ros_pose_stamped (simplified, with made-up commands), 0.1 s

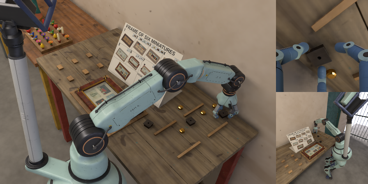R 462 -473 24, 4 -2 -100, 18 98 -1, 56, tips 0 -36 147, 31 18 147, -32 18 147. Base. Camera -587 -374 1075, 69 23 -69, 33 -94 1
pose: {position: {x: 0.4615, y: -0.4726, z: 0.0239}, orientation: {x: 0.091, y: 0.996, z: -0.009, w: 0.023}}
gripper: {position: 0.0557}
thumb: {thumb_x: 0.0000, thumb_y: -0.0361, thumb_z: 0.1466}
index: {index_x: 0.0305, index_y: 0.0176, index_z: 0.1466}
middle: {middle_x: -0.0315, middle_y: 0.0179, middle_z: 0.1465}
base: {forward: 0.0000, left: 0.0000, turn_left: 0.000}

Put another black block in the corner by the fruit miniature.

pose: {position: {x: 0.4628, y: -0.4731, z: 0.0268}, orientation: {x: 0.091, y: 0.996, z: -0.004, w: 0.014}}
thumb: {thumb_x: 0.0000, thumb_y: -0.0366, thumb_z: 0.1465}
index: {index_x: 0.0308, index_y: 0.0177, index_z: 0.1466}
middle: {middle_x: -0.0312, middle_y: 0.0174, middle_z: 0.1465}
base: {forward: 0.0001, left: 0.0002, turn_left: 0.000}
